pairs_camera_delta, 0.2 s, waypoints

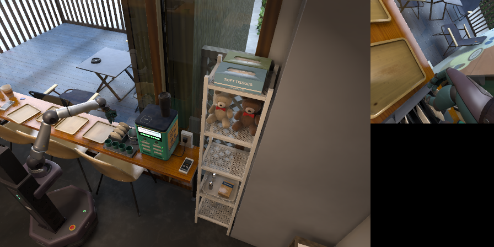R -612 -15 1981, 14 91 40, 4 -41 91, 16, tips 15 32 124, 24 62 125, 6 63 125, -10 40 65, -21 40 59. Base. Camera 1474, 0 -73 -68

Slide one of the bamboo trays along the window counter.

position x=-65 y=+11 z=+1 rotation rx=+0.5 ry=-15.1 rz=-9.9 grip=+2 thumb thumb_x=-1 thumb_y=-2 thumb_z=+1 index index_x=+0 index_y=+1 index_z=+1 middle middle_x=+0 middle_y=+0 middle_z=+0 ring ring_x=+0 ring_y=+0 ring_z=+1 little little_x=+0 little_y=-1 little_z=+0
